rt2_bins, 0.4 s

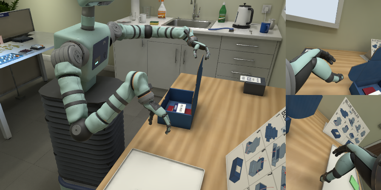R 485 -303 116, 2 1 -100, 91 -41 2, 73, tips 13 -3 104, 18 82 105, 3 82 105. L 613 250 232, 6 -81 -58, -100 -7 1, 43, tips 13 -12 104, 17 -67 105, 3 -68 105. Base. Camera 615 -1030 658, -23 85 -48, 97 26 -1

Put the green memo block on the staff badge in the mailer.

0 118 45 120 129 129 102 25 128 128 128 128 128 128 128 128 128 128 128 128 128 128 128 118 128 128 128 128 128 128 128 128 128 128 128 128
